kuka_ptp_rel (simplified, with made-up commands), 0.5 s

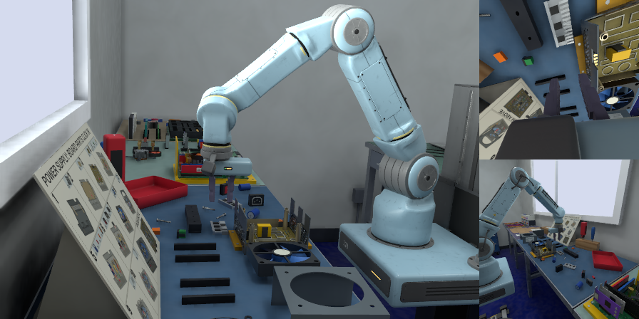R joints -18 30 -15 102 -5 57 77, 557 57 103, 0 0 -100, -100 8 0, 28. Torso joints 458. Base. Camera 693 1067 411, -18 -96 -21, -98 17 6

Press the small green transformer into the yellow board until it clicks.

PTP_REL {A1 3.80, A2 12.45, A3 0.50, A4 -13.92, A5 2.27, A6 2.04, A7 -1.01}
